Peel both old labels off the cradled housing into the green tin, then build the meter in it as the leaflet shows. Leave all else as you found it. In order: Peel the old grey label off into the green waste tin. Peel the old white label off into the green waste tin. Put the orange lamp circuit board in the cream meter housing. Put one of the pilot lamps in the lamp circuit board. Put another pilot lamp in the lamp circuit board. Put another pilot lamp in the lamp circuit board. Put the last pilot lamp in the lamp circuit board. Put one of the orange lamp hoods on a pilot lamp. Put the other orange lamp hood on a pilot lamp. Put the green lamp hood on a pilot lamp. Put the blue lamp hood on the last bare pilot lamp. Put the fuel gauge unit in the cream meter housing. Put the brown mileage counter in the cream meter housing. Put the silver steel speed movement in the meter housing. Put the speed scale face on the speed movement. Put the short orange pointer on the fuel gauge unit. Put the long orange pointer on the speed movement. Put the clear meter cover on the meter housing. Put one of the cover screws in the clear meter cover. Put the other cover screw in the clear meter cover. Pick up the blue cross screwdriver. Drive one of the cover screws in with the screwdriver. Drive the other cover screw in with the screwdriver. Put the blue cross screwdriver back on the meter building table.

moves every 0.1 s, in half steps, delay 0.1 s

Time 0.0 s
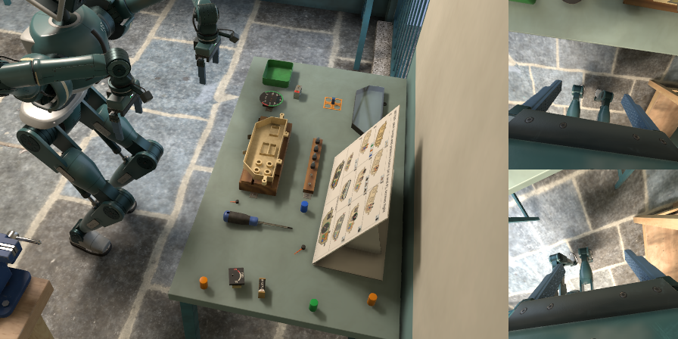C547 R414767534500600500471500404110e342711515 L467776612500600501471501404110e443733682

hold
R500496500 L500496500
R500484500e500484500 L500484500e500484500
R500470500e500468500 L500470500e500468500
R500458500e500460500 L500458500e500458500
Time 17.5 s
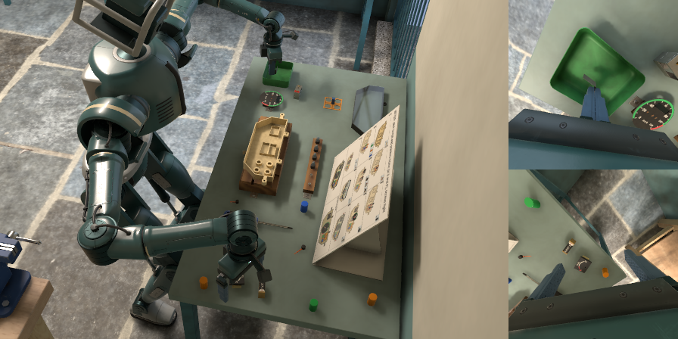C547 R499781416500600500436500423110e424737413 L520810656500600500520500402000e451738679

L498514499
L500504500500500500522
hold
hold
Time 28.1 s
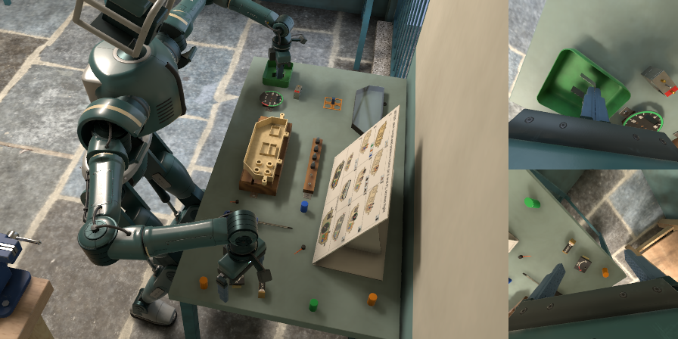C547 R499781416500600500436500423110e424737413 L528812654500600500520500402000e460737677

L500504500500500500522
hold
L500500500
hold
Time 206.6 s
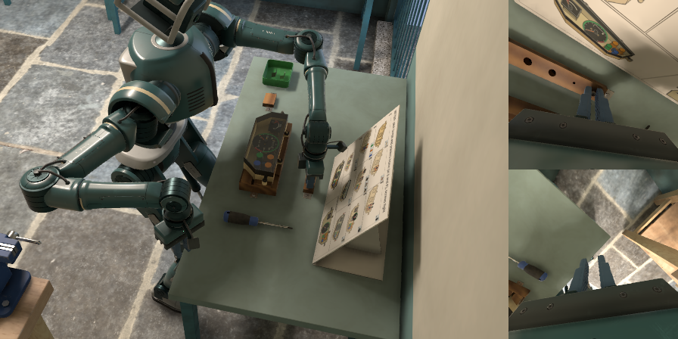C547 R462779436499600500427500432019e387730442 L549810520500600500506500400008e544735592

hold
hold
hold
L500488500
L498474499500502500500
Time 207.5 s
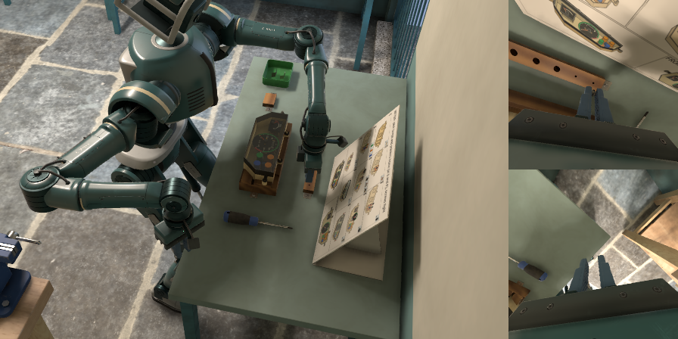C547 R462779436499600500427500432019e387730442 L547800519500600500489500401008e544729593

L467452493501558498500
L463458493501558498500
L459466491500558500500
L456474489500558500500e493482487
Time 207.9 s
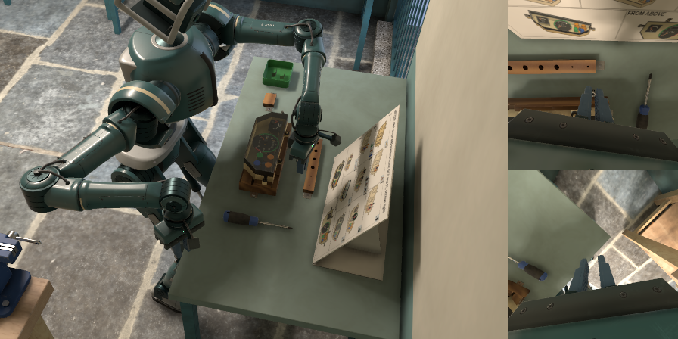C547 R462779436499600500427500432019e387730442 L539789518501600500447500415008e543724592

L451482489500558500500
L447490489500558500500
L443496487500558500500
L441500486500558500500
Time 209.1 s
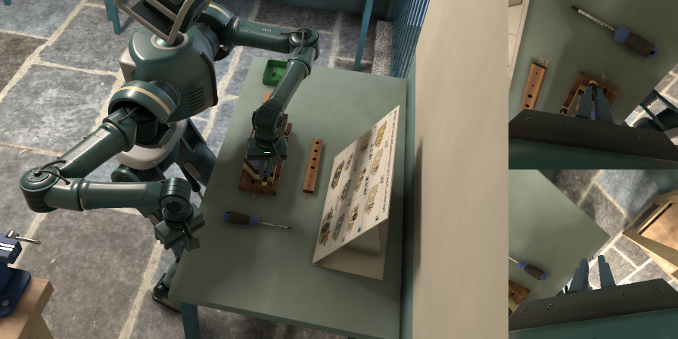C547 R462779436499600500427500432019e387730442 L514792512500600500400500493008e540727582

L502500501
hold
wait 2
L500502500
L502506501
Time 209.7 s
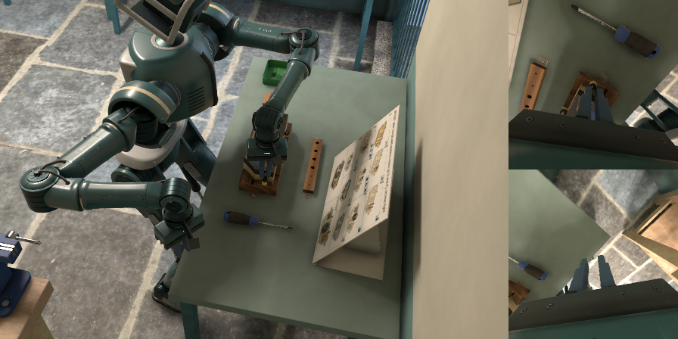C547 R462779436499600500427500432019e387730442 L514792512500600500400500493008e540727582

L503508499
L503510499
L500510500
L500510500
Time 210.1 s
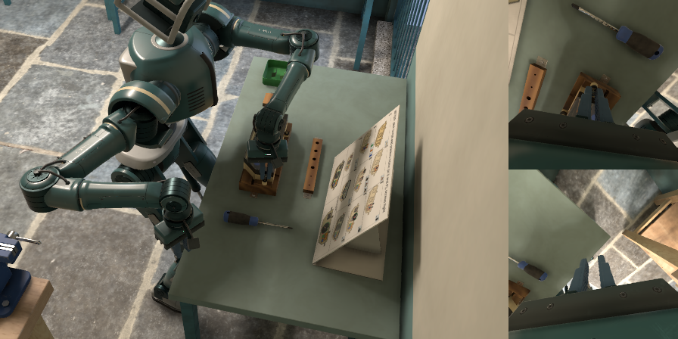C547 R462779436499600500427500432019e387730442 L515794512500600500400500493008e540728582

L500510500
L500510500
L500506500
L500502500
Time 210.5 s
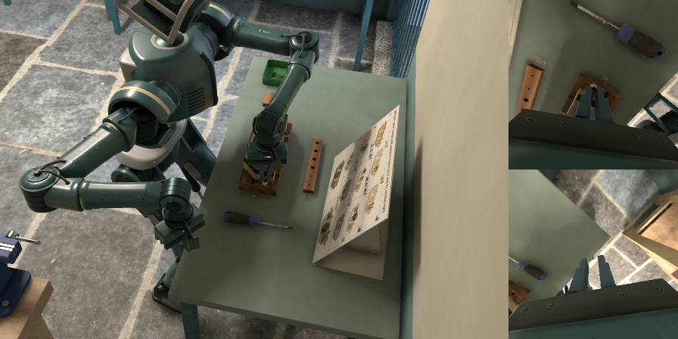C547 R462779436499600500427500432019e387730442 L515796512500600500400500493008e540729582

hold
hold
hold
hold
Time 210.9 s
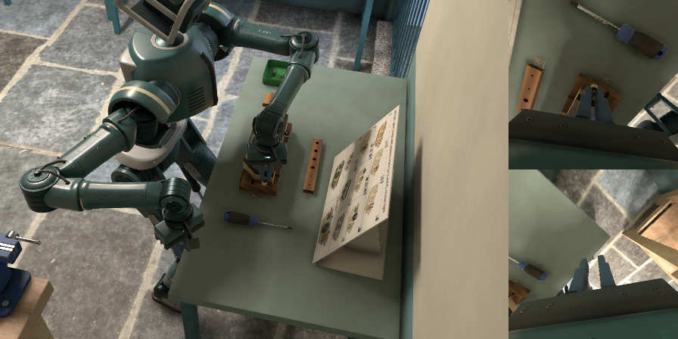C547 R462779436499600500427500432019e387730442 L515796512500600500400500493008e540729582

hold
hold
L500500500500500500508
hold
hold
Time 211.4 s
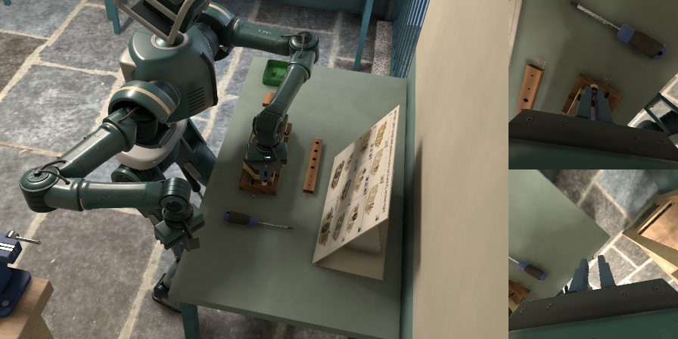C547 R462779436499600500427500432019e387730442 L515796512500600500400500493012e540729582

hold
R504500505500498500531 L500492500
R514504517500494500500 L500468500
R530508532500488500500 L504452514500496500500
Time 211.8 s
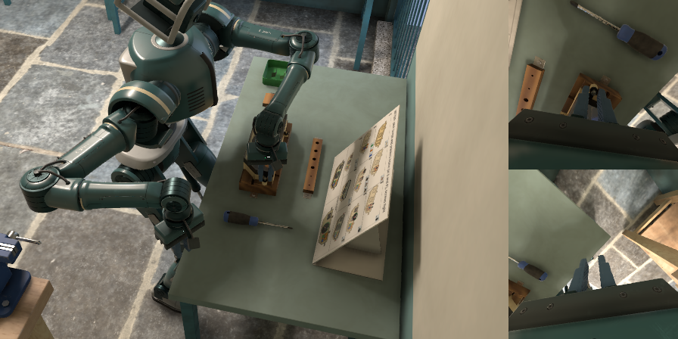C547 R463779436499600500428500431029e388730441 L515795512500600500400500493016e540727582

R551510553500480500500 L508458548500484500500
R564514570500476500500 L514472578500472500500e523474574
R570516577500474500500 L519486595500468500500e524480593
R570516577500474500500 L520492600502466501500e519482599
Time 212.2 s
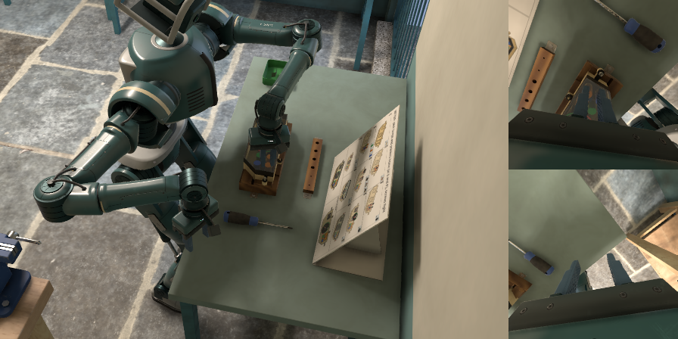C547 R475782449499600500439499421050e404733434 L517786525501600499402501478016e544722597

R569514574500474500500 L519494602502464501500
R569516574500472500500 L520494605502464501500
R569522574501472498500 L520496605502464501500
R567530573501472498500 L521494603500464500500
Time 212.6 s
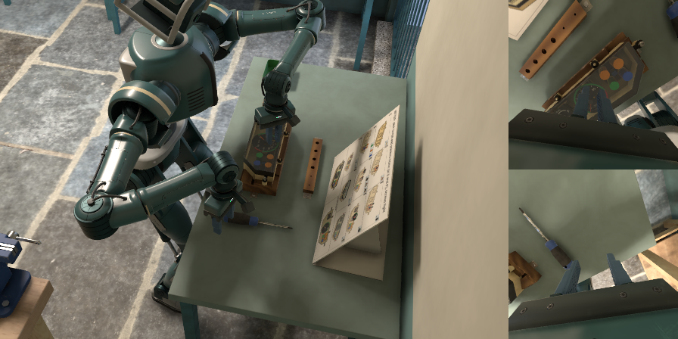C547 R490786466499600500457499410050e428739429 L521785547501600500412500453016e546720621

R563542569500472500500e604528509 L521494603500464500500
R556552560500472500500e590526515 L519494602502464501500
R546556548501476498500e568528517 L519494602502464501500
R534548534501482498500e545526513 L519494602502464501500
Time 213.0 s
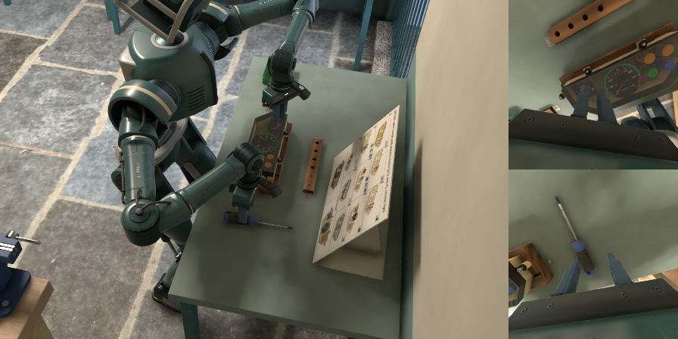C547 R502794479499600500475499403050e444744431 L525784567501600499426500433016e541720640

R520534522501488498500 L519494602502466501500
R509520512500494500500 L522494601500466500500
R504508505 L521494603500464500500
L519494602503464499500
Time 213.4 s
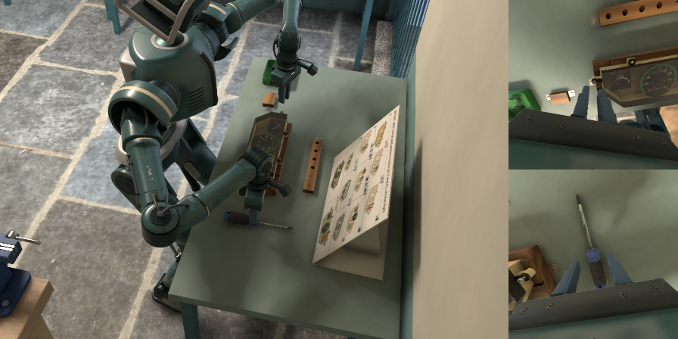C547 R507802485500600500485500401050e452749433 L530782593500600499449499414016e522727671

L521492603503464499500
L521492603502464501500
L521494603500464500500
L523494604501464498500
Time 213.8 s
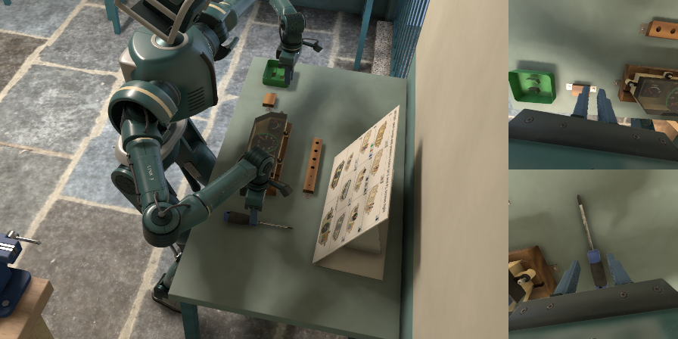C547 R507802485500600500485500401050e452749433 L534781616500600499475499403016e501734685

L523492604503464499500
L521494598502466501500e434532516
L517494585502470501500
L515496568500476500500
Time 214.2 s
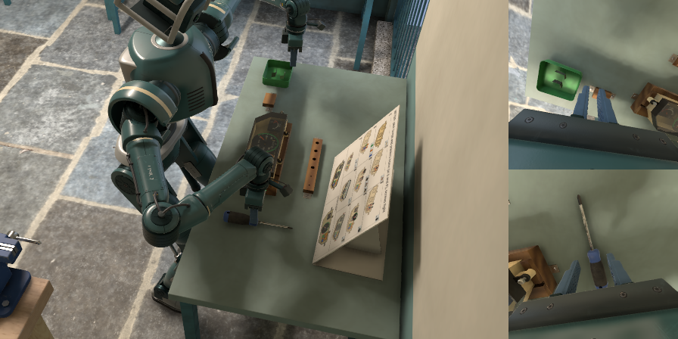C547 R507802485500600500485500401050e452748433 L539779637500600499501499400016e485741690

L511498547500484500500
L505498528503492499500
L503498511503496499500
hold
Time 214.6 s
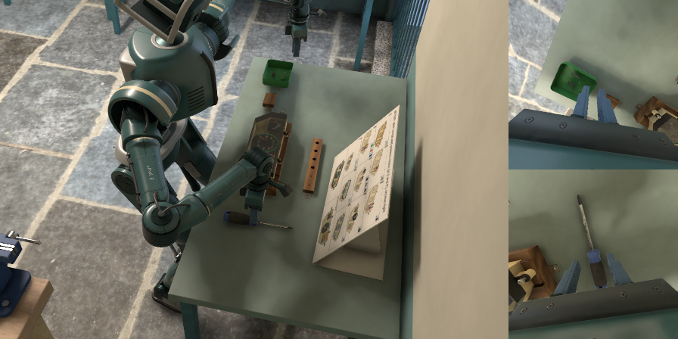C547 R507802485500600500485500401050e452748433 L540779647500600500512500401016e482742690

hold
hold
R496516500501498498494
R491532500
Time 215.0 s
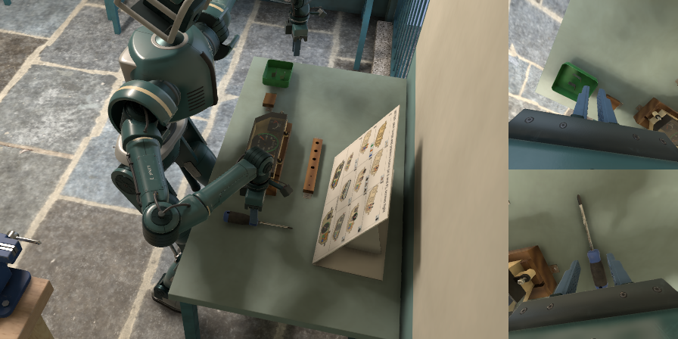C547 R507803485500600500485500401050e451749433 L541779647500600500513500401016e482742690

R492538498
R496536498
R500532500
R500526500
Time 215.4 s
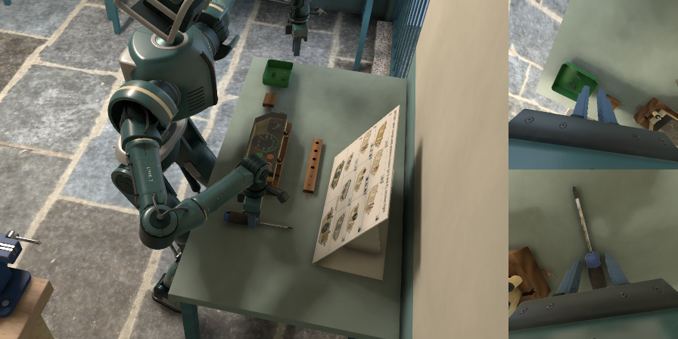C547 R506811485500600500486501401044e450752433 L541779647500600500512500401016e482742690

R500514500
hold
hold
R500500500500500500492
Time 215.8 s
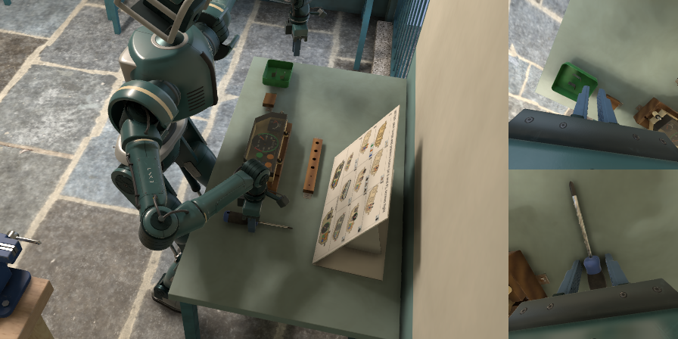C547 R506813485500600500486501401044e450752434 L541779647500600500512500401016e482742690

hold
R500500500500500500492
hold
R500500500500500500492
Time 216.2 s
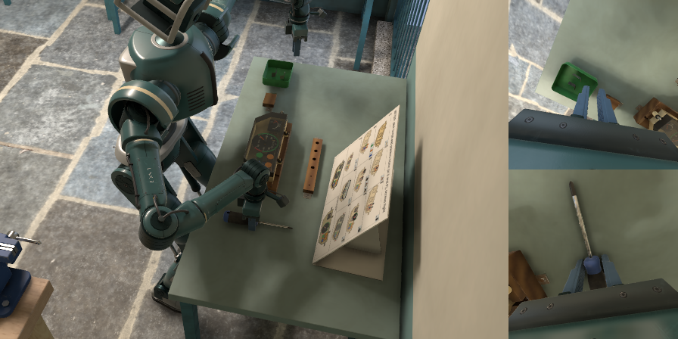C547 R506813485500600500486501401031e450752434 L541779647500600500512500401016e482742690

hold
R500500500500500500492
hold
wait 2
R500482500
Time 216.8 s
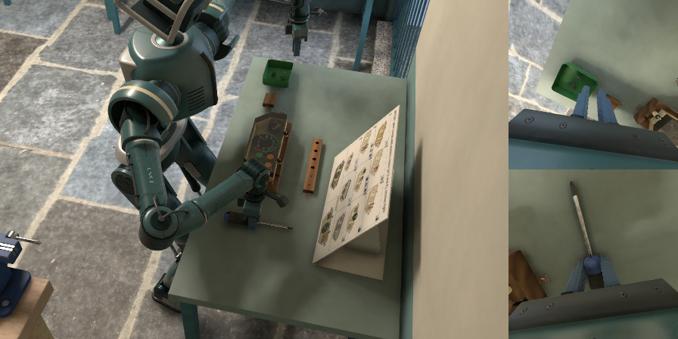C547 R506813485500600501486501401027e450752434 L541779647500600500512500401016e482742690

R500458500 L499498497500502500534
R500430500 L498492483496502500500
R501410503499504502500 L495482463490504501500
R500414512502520508500 L494468435485510503500
